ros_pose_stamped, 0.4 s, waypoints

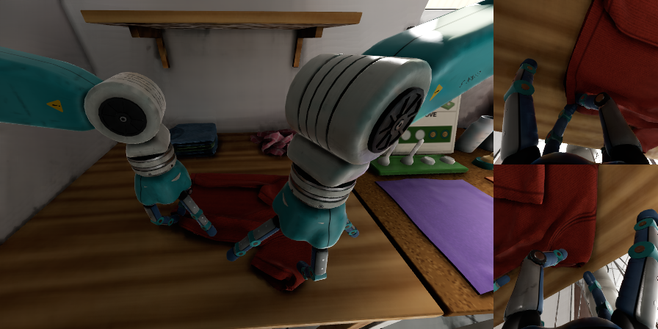R 270 -115 822, -1 1 -100, -100 2 1, 39, tips 0 -26 124, 96 0 109, 0 26 123, -96 0 108. L 385 78 798, 1 0 -100, 80 -61 0, 0, tips 0 8 121, 75 0 122, 0 -6 120, -83 0 119. Base. Head -11 37. Camera 162 -17 1076, 78 -16 -60, -20 -98 0
right_pose: {position: {x: 0.2699, y: -0.1150, z: 0.8217}, orientation: {x: 0.702, y: -0.712, z: -0.004, w: 0.001}}
right_gripper: {position: 0.0386}
right_thumb: {thumb_x: 0.0000, thumb_y: -0.0261, thumb_z: 0.1235}
right_index: {index_x: 0.0959, index_y: 0.0000, index_z: 0.1086}
right_middle: {middle_x: 0.0000, middle_y: 0.0258, middle_z: 0.1231}
right_ring: {ring_x: -0.0965, ring_y: 0.0000, ring_z: 0.1081}
left_pose: {position: {x: 0.3851, y: 0.0779, z: 0.7982}, orientation: {x: 0.896, y: 0.444, z: 0.003, w: 0.001}}
left_gripper: {position: 0.0000}
left_thumb: {thumb_x: 0.0000, thumb_y: 0.0075, thumb_z: 0.1212}
left_index: {index_x: 0.0753, index_y: 0.0000, index_z: 0.1220}
left_middle: {middle_x: 0.0000, middle_y: -0.0058, middle_z: 0.1202}
left_ring: {ring_x: -0.0826, ring_y: 0.0000, ring_z: 0.1191}
base: {forward: 0.0000, left: 0.0000, turn_left: 0.000}
head: {pan: -0.200, tilt: 0.649}

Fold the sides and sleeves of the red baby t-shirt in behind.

right_pose: {position: {x: 0.2579, y: -0.1114, z: 0.8140}, orientation: {x: 0.714, y: -0.701, z: -0.004, w: 0.001}}
right_gripper: {position: 0.0390}
right_thumb: {thumb_x: 0.0000, thumb_y: -0.0263, thumb_z: 0.1235}
right_index: {index_x: 0.0955, index_y: 0.0000, index_z: 0.1090}
right_middle: {middle_x: 0.0000, middle_y: 0.0261, middle_z: 0.1231}
right_ring: {ring_x: -0.0962, ring_y: 0.0000, ring_z: 0.1081}
left_pose: {position: {x: 0.3821, y: 0.0785, z: 0.7952}, orientation: {x: 0.910, y: 0.415, z: 0.001, w: 0.001}}
left_thumb: {thumb_x: 0.0000, thumb_y: 0.0027, thumb_z: 0.1187}
left_index: {index_x: 0.0752, index_y: 0.0000, index_z: 0.1218}
left_middle: {middle_x: 0.0000, middle_y: 0.0018, middle_z: 0.1160}
left_ring: {ring_x: -0.0849, ring_y: 0.0000, ring_z: 0.1177}
base: {forward: -0.0003, left: 0.0000, turn_left: 0.000}
